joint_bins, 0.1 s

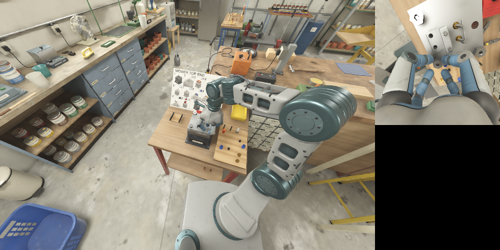R joints 42 -85 8 111 0 62 118, 431 123 186, 0 0 -100, 26 -96 0, 32, tips 0 -25 157, 25 0 157, 0 25 157, -26 0 157. Torso joints 580. Base. Camera 13 175 748, 60 10 -80, 16 -99 0

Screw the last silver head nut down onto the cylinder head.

128 128 129 130 128 125 128 50 128 128 128 128 128 128 128 128 128 128 128 128 128 128 128 128
